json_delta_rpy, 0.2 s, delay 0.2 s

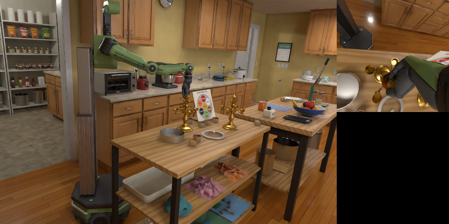R 658 -175 271, 6 -58 -81, -6 81 -59, 27, tips 16 23 124, 24 64 125, 7 67 126, -10 41 62. Base. Camera 219 -1988 640, 16 95 -26, 99 -15 5

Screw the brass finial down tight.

{"arm": {"position": {"x": 0.7, "y": -0.3, "z": 0.0}, "rotation": {"roll": 0.6, "pitch": -0.8, "yaw": -16.2}, "grip": 0.12, "thumb": {"thumb_x": -0.8, "thumb_y": 1.1, "thumb_z": -0.5}, "index": {"index_x": -0.4, "index_y": -1.2, "index_z": 0.1}, "middle": {"middle_x": -0.4, "middle_y": -1.3, "middle_z": -1.0}, "ring": {"ring_x": 0.0, "ring_y": 0.0, "ring_z": -0.9}}}
